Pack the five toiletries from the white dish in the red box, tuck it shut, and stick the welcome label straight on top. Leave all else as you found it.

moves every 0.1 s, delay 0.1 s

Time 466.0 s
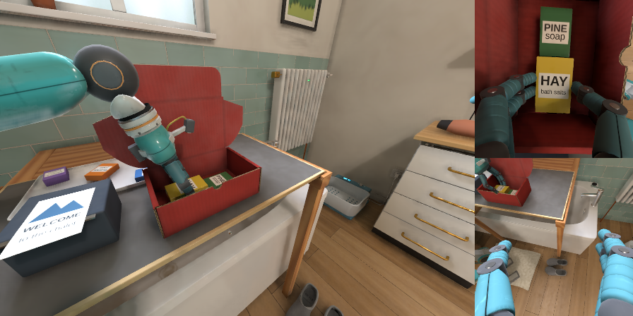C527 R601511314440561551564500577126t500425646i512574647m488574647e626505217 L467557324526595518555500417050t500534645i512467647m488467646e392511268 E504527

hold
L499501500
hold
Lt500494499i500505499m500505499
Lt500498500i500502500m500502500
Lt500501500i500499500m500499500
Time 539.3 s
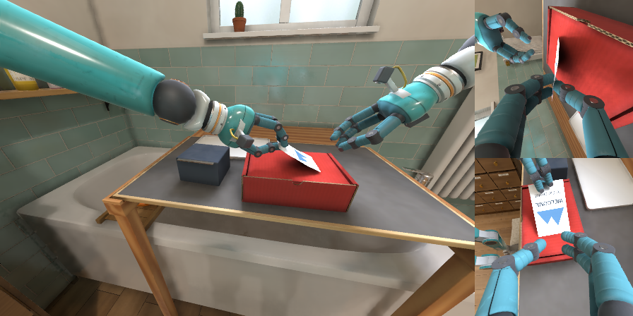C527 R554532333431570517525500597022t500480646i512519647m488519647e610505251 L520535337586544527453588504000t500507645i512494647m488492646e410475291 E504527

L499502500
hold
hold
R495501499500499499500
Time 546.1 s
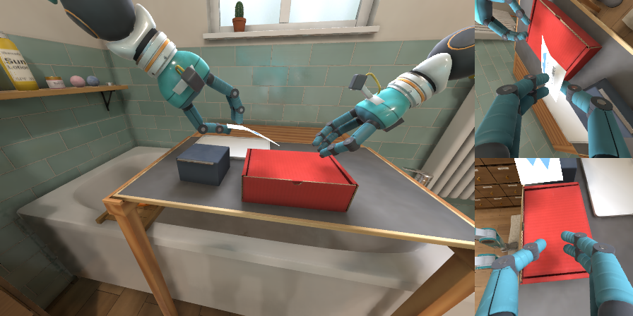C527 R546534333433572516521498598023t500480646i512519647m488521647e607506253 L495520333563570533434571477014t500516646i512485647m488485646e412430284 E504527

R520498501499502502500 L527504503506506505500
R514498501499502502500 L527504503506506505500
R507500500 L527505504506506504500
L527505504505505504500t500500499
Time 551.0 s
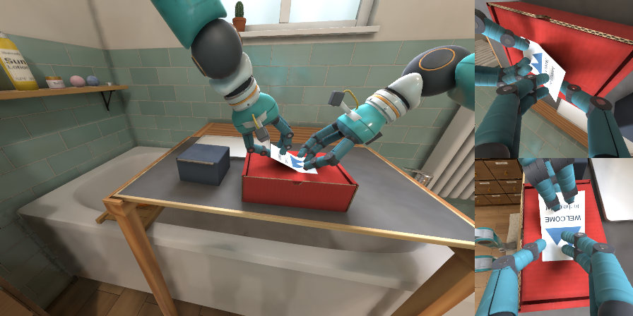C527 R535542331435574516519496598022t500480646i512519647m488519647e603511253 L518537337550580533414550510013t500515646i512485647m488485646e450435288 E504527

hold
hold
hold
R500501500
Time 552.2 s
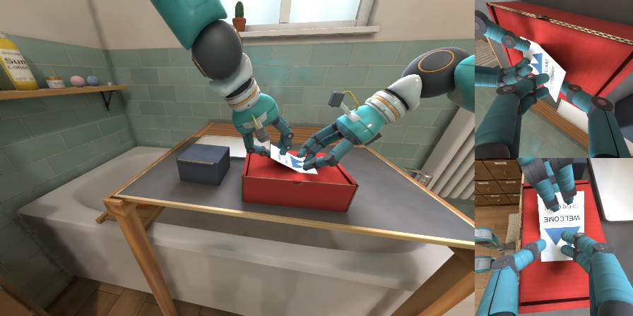C527 R535542332435574516519495598022t500480646i512519647m488518646e603511253 L518538337550580533414550510014t500516645i512485647m488485646e450435289 E504527

hold
Rm500503502
R500504499m500503502
Lt500500501
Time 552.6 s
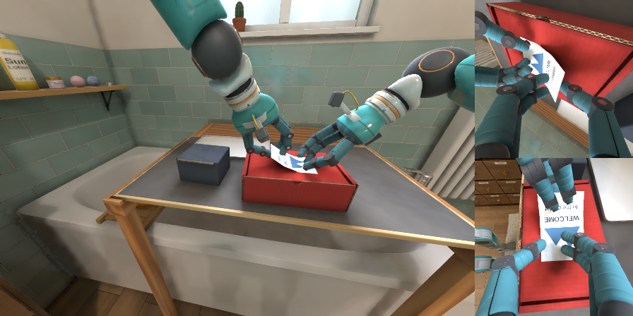C527 R535542332435574516519495598022t500480646i512519647m488518646e603511253 L518538337550580533414550510014t500516645i512485647m488485646e450435289 E504527

R500505499m500503502
hold
Rm500504502
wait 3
L499499500
L497499500
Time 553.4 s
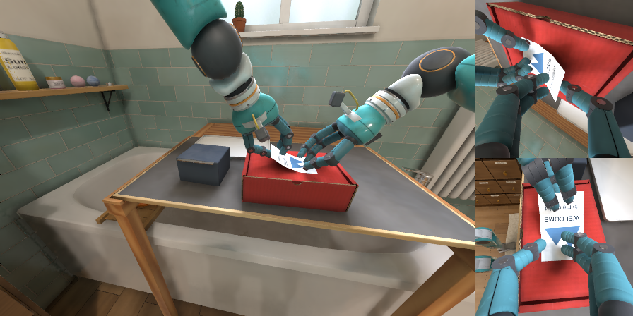C527 R535542331435574516519495598022t500480646i512519647m488518646e603511253 L518538337550580533414550510014t500516646i512485647m488485646e450434289 E504527

Rm500505502 L495499500
L493499500
L492498499
L490498499
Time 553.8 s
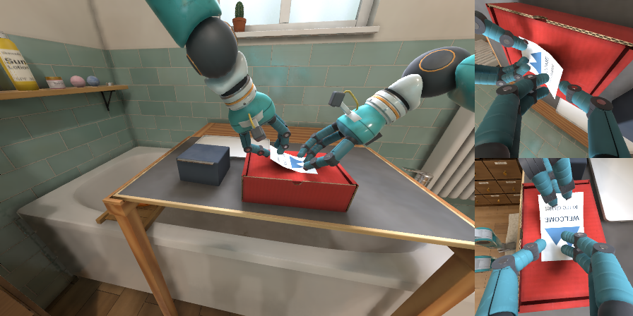C527 R535542331435574516519495598022t500480646i512519647m488518646e603511253 L516537337550580533414550510014t500516646i512485647m488485646e447434289 E504527

L489497499
L488497499
L484494500499499499500
Rm500506503 L480490501498497498500
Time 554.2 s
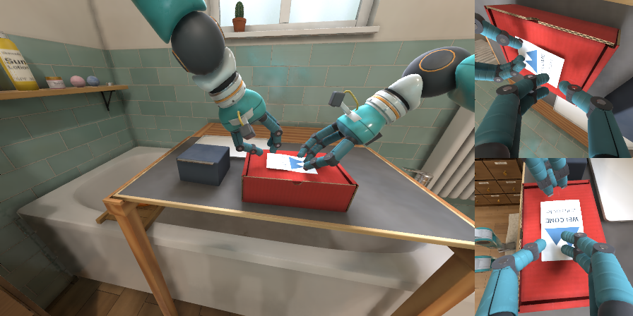C527 R535542331435574516519495598022t500480646i512519647m488518646e603511253 L511535336550580533414550509014t500516646i512485647m488485646e441432289 E504527

L474487499496495495500
L470485498494492491500
R499505500m500506502 L470486497492490489500
L473487497491490489500
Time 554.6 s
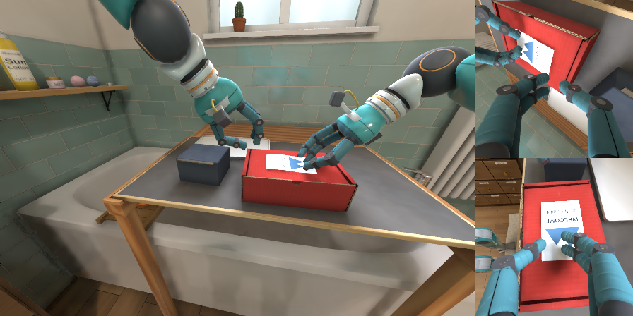C527 R535542331435574516519495598022t500480646i512519647m488518647e603511253 L499529336555577533419559497014t500516646i512485647m488485646e423430287 E504527

L477488496491490490500
L478489496492490489500
Rm500507502 L479490496492490489500
L479491496491490489500
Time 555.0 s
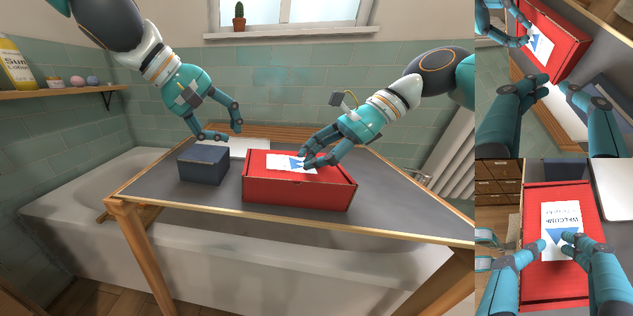C527 R535542331435574516519495598022t500480646i512519647m488518647e603511253 L488524333562571532432570477014t500516646i512485647m488485646e406432282 E504527

L481491496491490489500
L483492496492491490500
L489495498496494494500
Rm500507502
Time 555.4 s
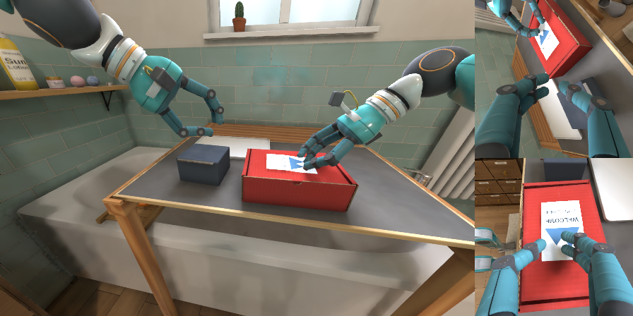C527 R535542331435574516519495598022t500480646i512519647m488519647e603511253 L481520331568565533448575460014t500516646i512485647m488485646e395434277 E504527

hold
hold
hold
hold
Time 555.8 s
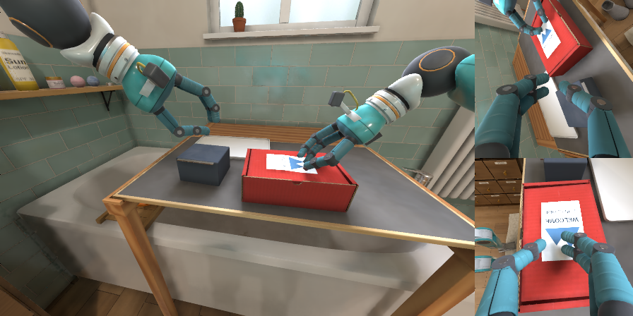C527 R535542331435574516519495598022t500480646i512519647m488519646e603511253 L481520331568565534448575460014t500516646i512485647m488485646e395435277 E504527

R498504501
R494504504m500507502
R490504508
R487503510m500507502 L500500500499500500500
R485503510
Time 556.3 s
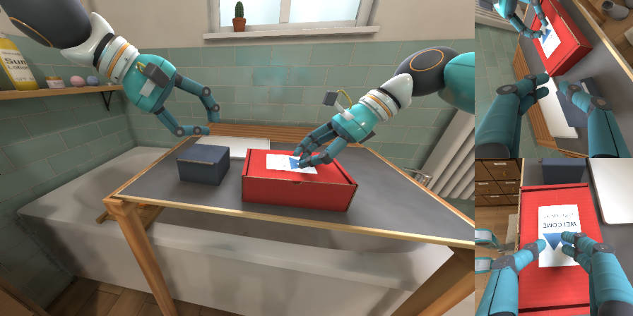C527 R532542334435574516519495598023t500480646i512519647m488520647e600511256 L481520331568565533448575459014t500516646i512485647m488485646e395434277 E504527

R484504509
R487504507
Rm500505502
L500501501
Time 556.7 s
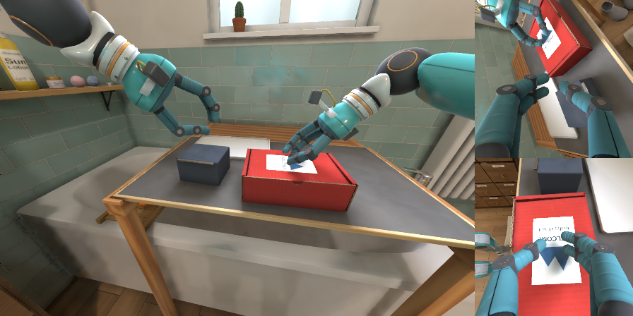C527 R527542337435574516519495598023t500480646i512519647m488521647e597510260 L481520331568565533448575459014t500516646i512485647m488485646e395434277 E504527

Rm500504502
hold
R495504501m500503502
R488504503
R482504504m500503501
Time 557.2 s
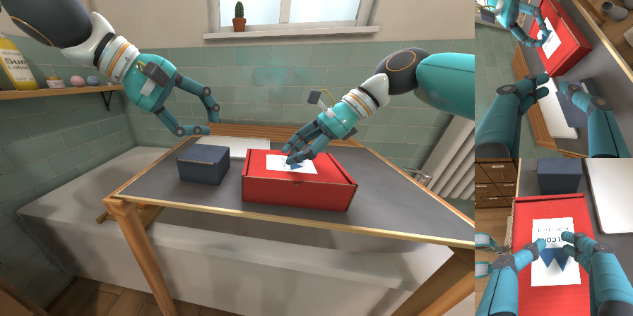C527 R526542337435574516519495598023t500480646i512519647m488521647e595511261 L481520331568565533448575459014t500516646i512485647m488485646e395434278 E504527

R480504503m500502501
R481504501
R483504498
R486504494m500501501
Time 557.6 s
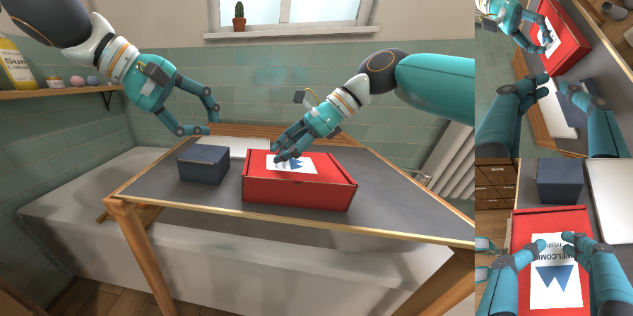C527 R518542338435574516519495598023t500480646i512519647m488521647e591511263 L481520331568565533448575459014t500516646i512485647m488485646e395434277 E504527

R489504489
R494504485m500499500
R498504483
R501504483m500493498
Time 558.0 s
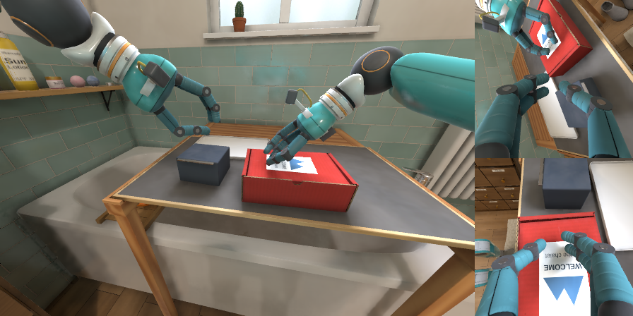C527 R515541334435574516519495598025t500480646i512519647m488525648e593513260 L481520331568565533448575459014t500516646i512485647m488485646e395434277 E504527

R507504487m500493499
R513503491m500494499
R518503493m500495499
R521503494
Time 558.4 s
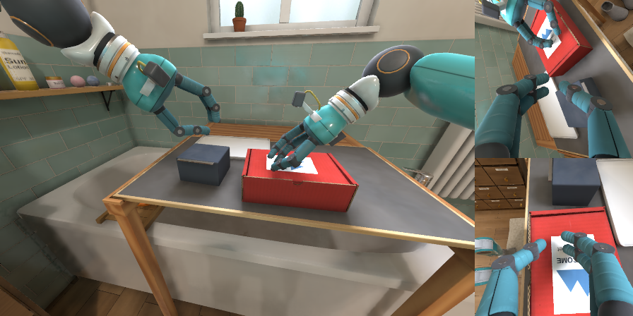C527 R518542329435574516519495598022t500480646i512519647m488519647e597514256 L481520331568565533448575459014t500516646i512485647m488485646e395434277 E504527

R522503495m500498499
R522503496
R522503496
R521502496m500501501
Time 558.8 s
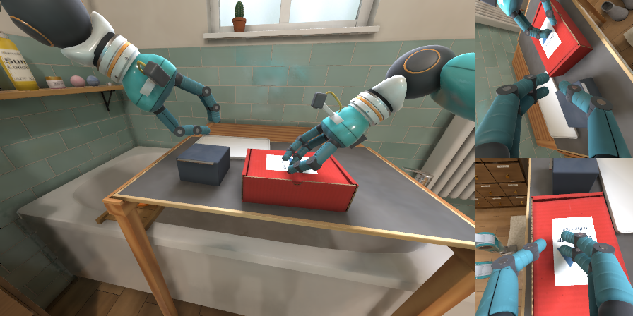C527 R528542327435574516519495598021t500480646i512519647m488516646e602513252 L481520331568565533448575459014t500516646i512485647m488485646e395434277 E504527

R520503497m500502501
R517503501m500503501
R513503507
R510503511m500504501
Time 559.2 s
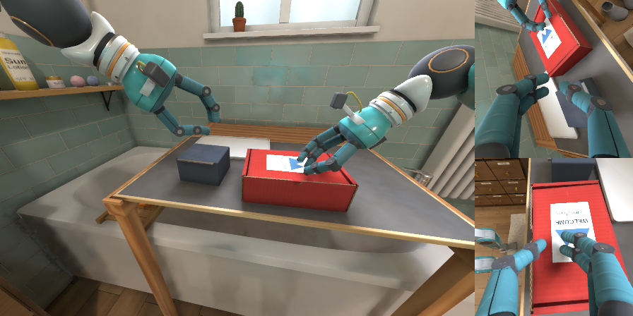C527 R535542327435574516519496598020t500480646i512519647m488516646e605512251 L481520331568565533448575459014t500516646i512485647m488485646e395434277 E504527

R506503514m500505502
R503503514m500507502
R500503512
R500503509m500508503
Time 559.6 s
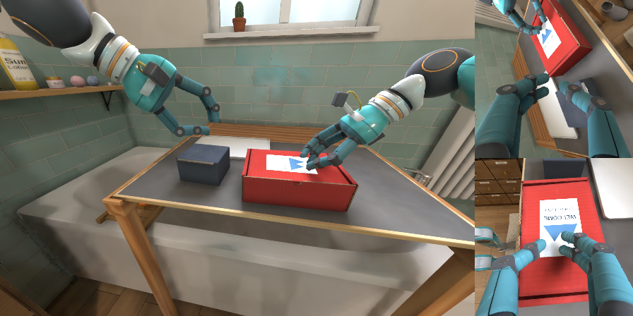C527 R537542333435574516519496598020t500480646i512519647m488515645e602511255 L481520331568565533448575459014t500516646i512485647m488485646e395434277 E504527

Rm500509503
R500504501m500509503
Rm500510503
hold
R502498499t500492500i500508500m500520503 Lt500508500i500492500m500492500
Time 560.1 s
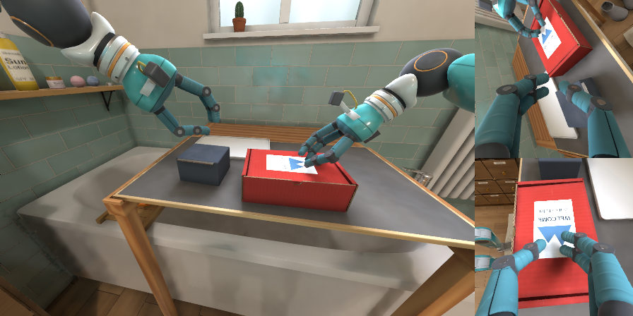C527 R537542335435574516519496598021t500480646i512519647m488516645e602510255 L481520331568565533448575459014t500516646i512485647m488485646e395434278 E504527

R507487497500501500500t500489500i500512500m500526502 Lt500516500i500484500m500484500
R515476493500504501500
R526470487500507502500m500503499 Lm500490500
R535472481500509503500m500494499
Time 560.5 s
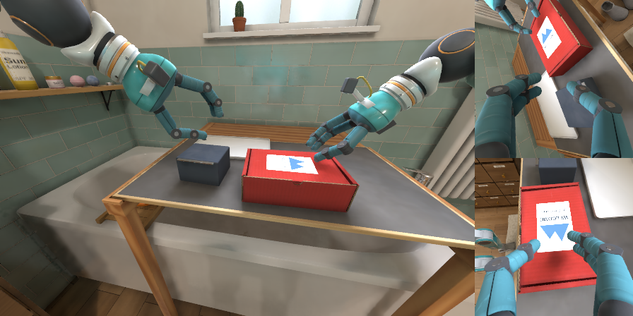C527 R544533331435573520525496597048t500469646i512530647m488539648e608508251 L481520331568565533448575459043t500531646i512471647m488471647e395434277 E504527

R540477479500511504500m500491499 Lt500501500
R542482479499513504500
R543485479499513504500
R540488480500512504500
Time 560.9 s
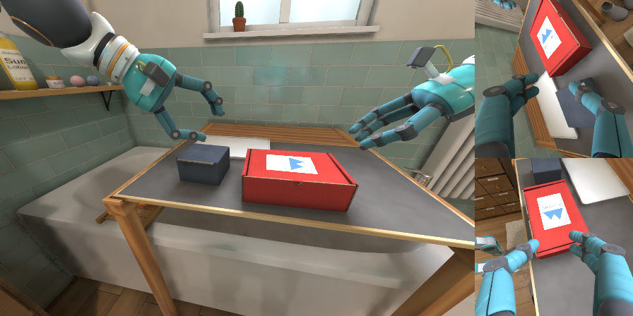C527 R563524322436569532543499590045t500469646i512531647m488531647e621505234 L481520331568565533448575459045t500532646i512469647m488470647e395434277 E504527

R534492483500510503500
R523496488500507502500
R510499496
hold
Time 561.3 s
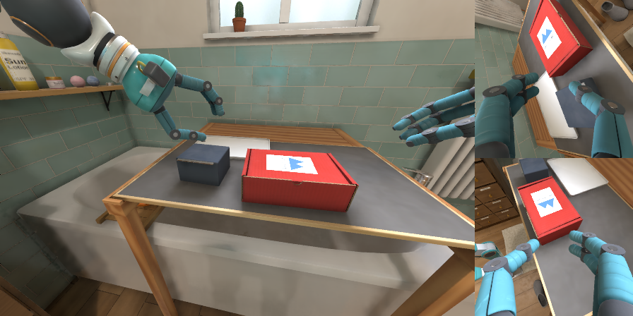C527 R573522317437567539553500585045t500469646i512531647m488531647e625503224 L481520331568565533448575459045t500532646i512469647m488470647e395434277 E504527

hold
hold
R500500499
hold
hold
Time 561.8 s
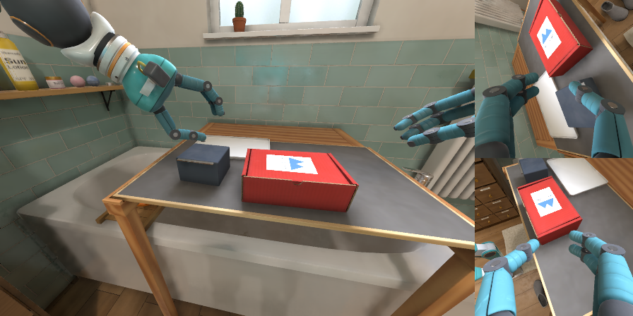C527 R573522317437567539553500585045t500469646i512531647m488531647e625503224 L481520331568565533448575459045t500532646i512469647m488470647e395434277 E504527

hold
hold
hold
hold
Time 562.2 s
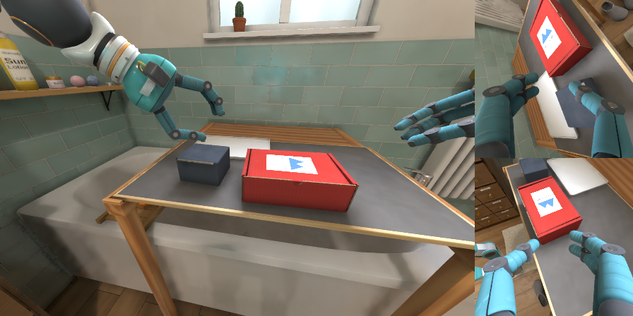C527 R573522317437567539553500585045t500469646i512531647m488531647e625503224 L481520331568565533448575459045t500532646i512469647m488470647e395434277 E504527

hold
hold
hold
hold
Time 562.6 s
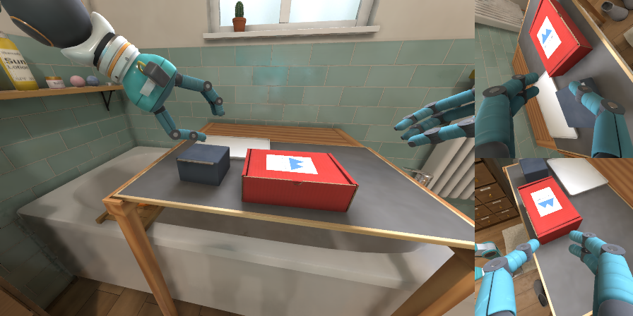C527 R573522317437567539553500585045t500469646i512531647m488531647e625503224 L481520331568565533448575459045t500532646i512469647m488470647e395434277 E504527

done
